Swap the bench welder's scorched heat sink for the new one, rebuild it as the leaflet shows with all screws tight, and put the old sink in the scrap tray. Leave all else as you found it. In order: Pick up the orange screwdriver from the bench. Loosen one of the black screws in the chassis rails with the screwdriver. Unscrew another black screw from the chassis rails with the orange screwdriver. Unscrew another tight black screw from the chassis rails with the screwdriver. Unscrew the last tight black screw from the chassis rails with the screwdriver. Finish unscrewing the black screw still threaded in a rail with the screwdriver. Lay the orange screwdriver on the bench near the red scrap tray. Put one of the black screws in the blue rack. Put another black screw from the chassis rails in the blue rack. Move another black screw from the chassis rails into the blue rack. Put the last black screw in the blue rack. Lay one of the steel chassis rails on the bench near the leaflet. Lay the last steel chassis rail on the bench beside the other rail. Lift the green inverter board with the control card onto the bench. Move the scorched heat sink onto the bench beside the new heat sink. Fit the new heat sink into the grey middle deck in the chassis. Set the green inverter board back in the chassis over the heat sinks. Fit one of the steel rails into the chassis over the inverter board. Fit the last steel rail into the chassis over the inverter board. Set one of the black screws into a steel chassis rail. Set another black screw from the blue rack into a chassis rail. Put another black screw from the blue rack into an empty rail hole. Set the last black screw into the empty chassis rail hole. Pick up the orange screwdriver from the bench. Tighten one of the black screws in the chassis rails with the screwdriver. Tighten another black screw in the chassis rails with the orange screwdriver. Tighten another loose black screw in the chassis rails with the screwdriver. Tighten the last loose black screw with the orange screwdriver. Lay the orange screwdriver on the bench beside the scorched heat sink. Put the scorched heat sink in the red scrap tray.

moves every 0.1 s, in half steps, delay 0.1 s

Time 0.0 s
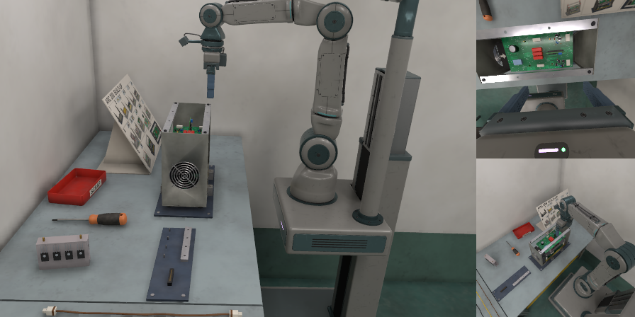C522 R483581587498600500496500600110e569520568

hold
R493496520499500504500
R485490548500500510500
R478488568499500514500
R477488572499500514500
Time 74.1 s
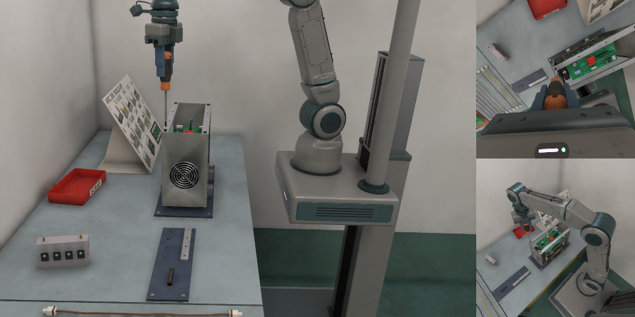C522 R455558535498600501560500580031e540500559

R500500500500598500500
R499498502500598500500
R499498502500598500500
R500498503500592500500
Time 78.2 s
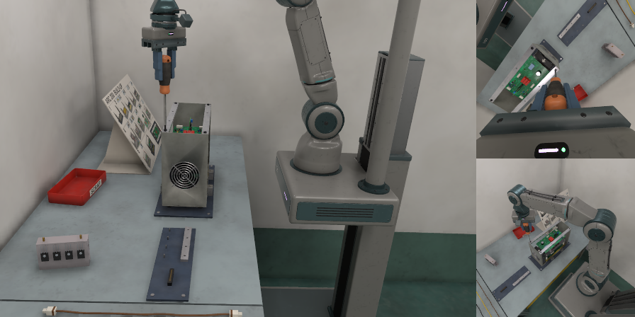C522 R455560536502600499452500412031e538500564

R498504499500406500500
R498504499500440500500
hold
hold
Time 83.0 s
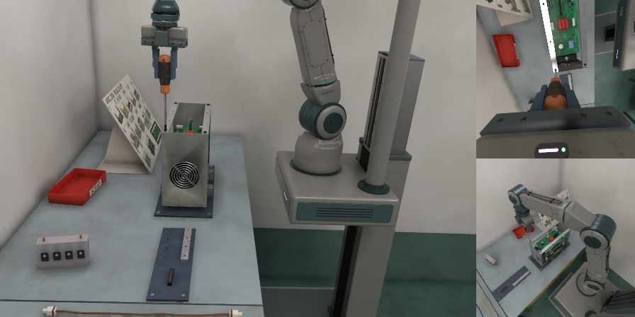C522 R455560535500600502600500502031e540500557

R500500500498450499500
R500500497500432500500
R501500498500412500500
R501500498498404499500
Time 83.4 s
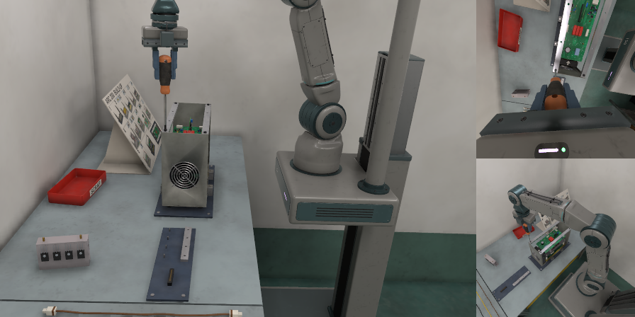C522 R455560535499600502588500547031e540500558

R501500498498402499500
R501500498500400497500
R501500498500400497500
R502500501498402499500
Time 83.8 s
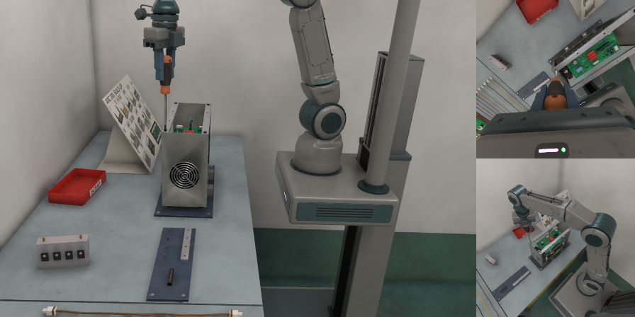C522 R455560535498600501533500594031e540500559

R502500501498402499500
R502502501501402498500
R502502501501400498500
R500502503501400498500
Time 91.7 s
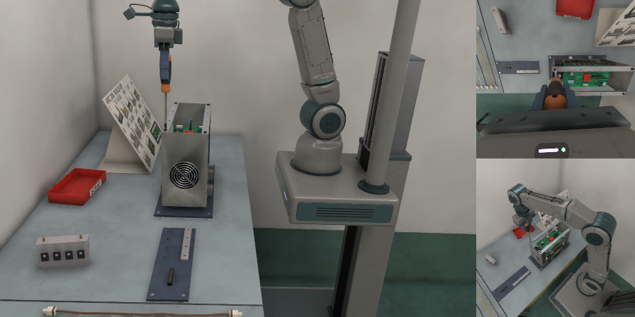C522 R455559536497600500470499595031e539500561

R500508497498400499500
R500508497498400499500
R501508498498400499500
R500508497500400497500
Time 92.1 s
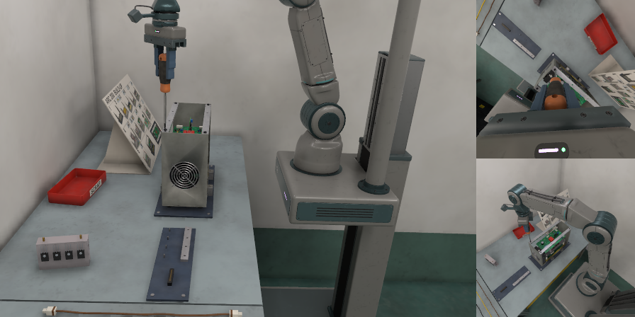C522 R455559536498600499413499550031e539500562

R500508500500400497500
R500508500500400497500
R502508501500400497500
R502508501500398497500
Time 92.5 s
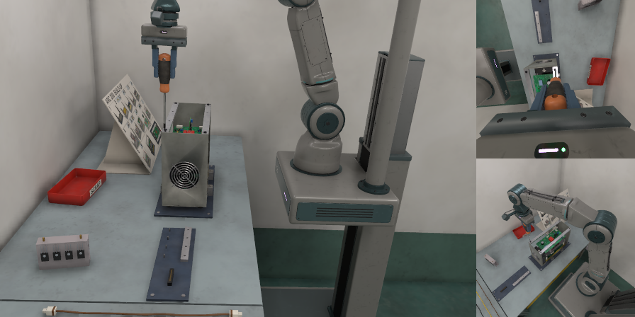C522 R455559536500600498405499468031e539500563

R502508501500398497500
R502508501501400498500
R502508501501400498500
R500508500501400498500
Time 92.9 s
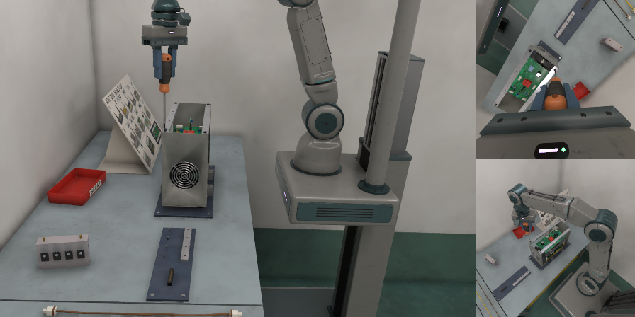C522 R455559536500600498444499417031e539500565

R499508502501400498500
R500508503501406498500
R500508503501442498500
R499508502501478498500
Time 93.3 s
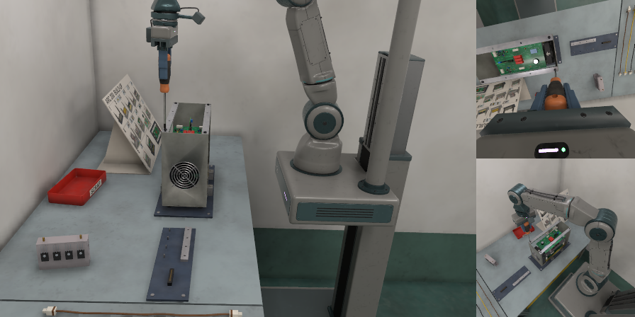C522 R455559536501600499504499400031e538500566

hold
hold
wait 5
R500504503
R498498503
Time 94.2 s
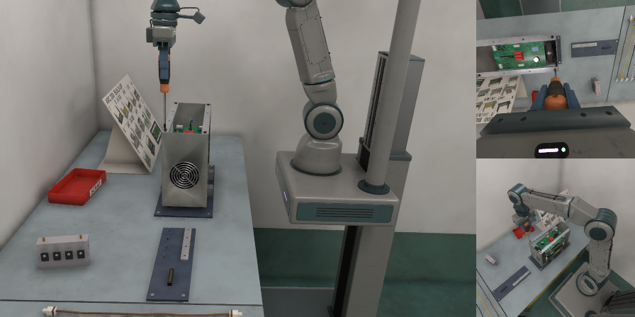C522 R455559536502600499505499400031e538500566

R499492502
R500488500500508500500
R502490501500542500500
R500494500500578500500
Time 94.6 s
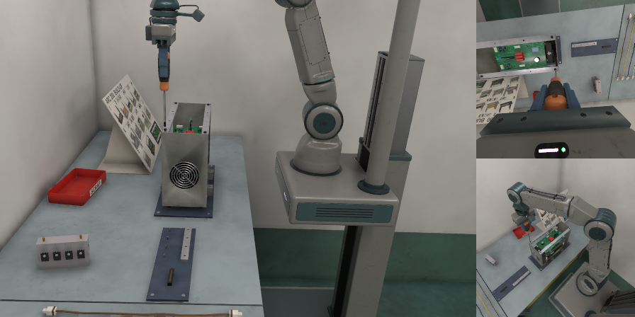C522 R454558536502600499483500401031e538500566

R500498497500594500500
R501500498500598500500
R502500501500598500500
R502498501500598500500
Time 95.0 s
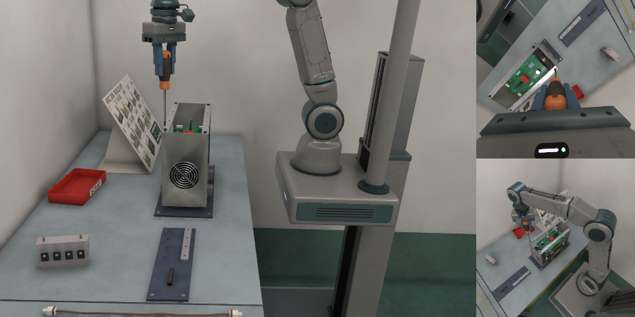C522 R455557536501600498427500431031e538500564

R502500501501598498500
R500500503501598498500
R500500500500598500500
R500500500500598500500
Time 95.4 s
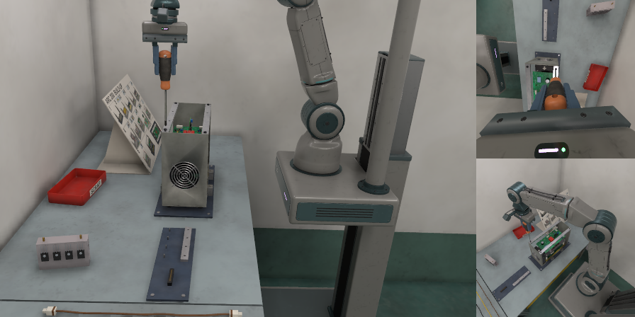C522 R455557536500600498400500508031e539500563

R500500500500598500500
R500500500500598500500
R500500500500598500500
R500500500500598500500
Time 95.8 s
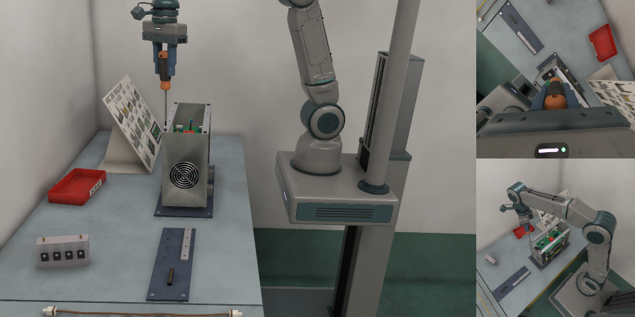C522 R455558536499600498425500566031e539500562

R500500500500600500500
R500498500500600500500
R500498500500598500500
R500500500500598500500
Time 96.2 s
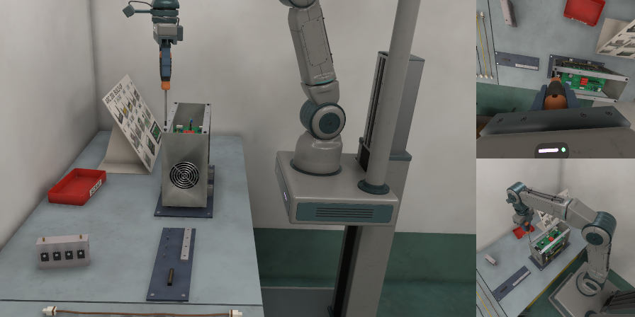C522 R455557535498600500500500600031e539500560

R500500503500598500500
R500500503500598500500
R499498502500598500500
R498500499500598500500
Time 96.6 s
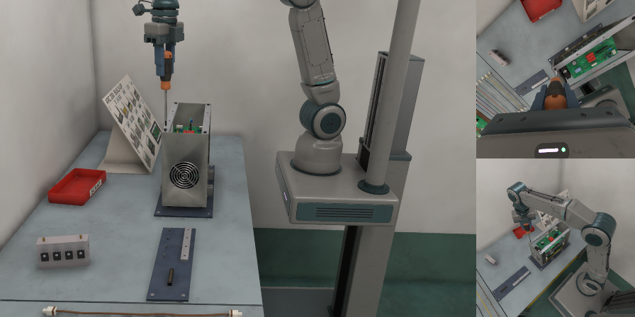C522 R455557536499600501560500580031e540500559

R500500500500598500500
R501500498500598500500
R502498501500598500500
R502498501500592500500
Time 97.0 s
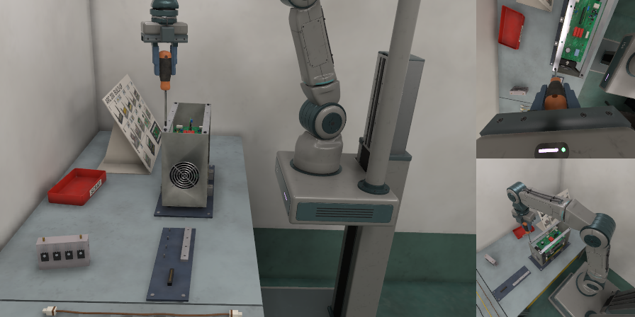C522 R455558536500600502598499518031e540500558

R502498501500558500500
R500500500
hold
R500500500500500500500
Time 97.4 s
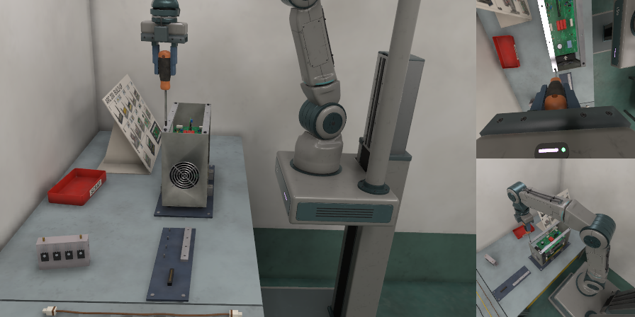C522 R455558536501600502600499492031e540500558

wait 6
R499504502
R497508500
R497510500
R498510499
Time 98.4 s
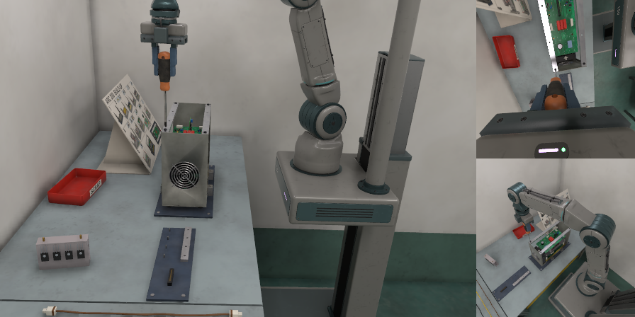C522 R454559536501600502600500492031e540500558

R500508500
R500508500500498500500
R499506502499482502500
R499506502500464500500
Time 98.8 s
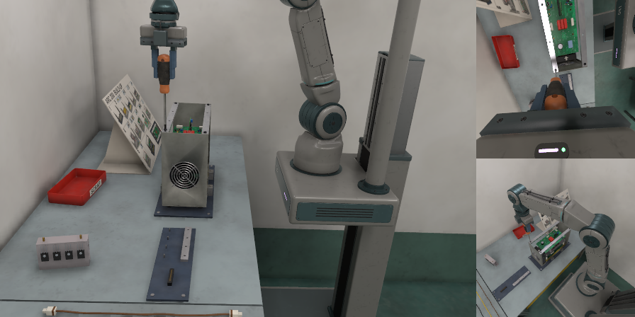C522 R454560536500600502600500495031e540500558

R497504500500454500500
R498504499500450500500
R500504500500432500500
R500504500500412500500
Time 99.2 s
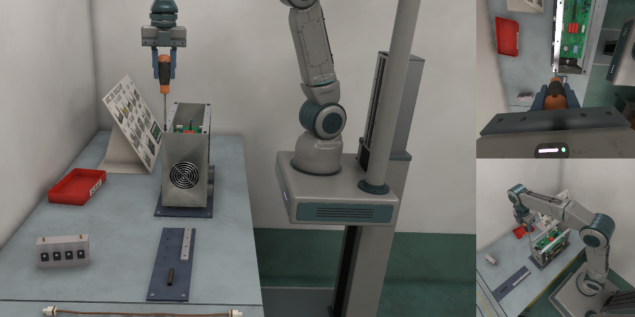C522 R454560536500600502595500530031e539500558

R500504500500402500500
R500504500500400500500
R500504500500400500500
R500504500500400500500
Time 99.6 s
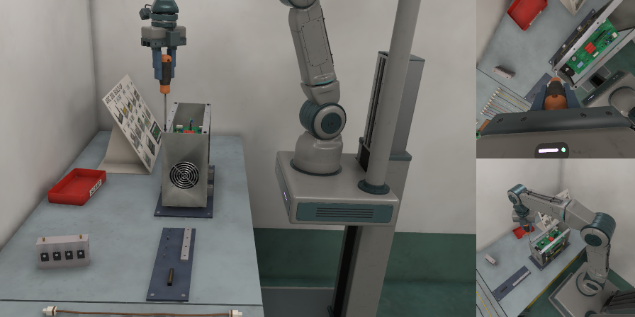C522 R455560536498600501551500586031e539500560

R500504500500398500500
R501504498500398500500
R501504498500400500500
R501504498500400500500
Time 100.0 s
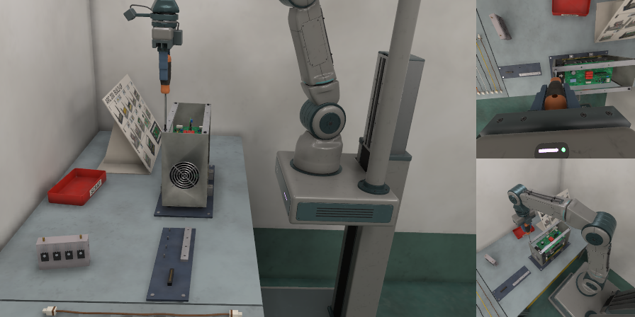C522 R455560536498600500479500598031e539500561

R500504500500400500500
R500504500500400500500
R500504500500400500500
R500504500500400500500
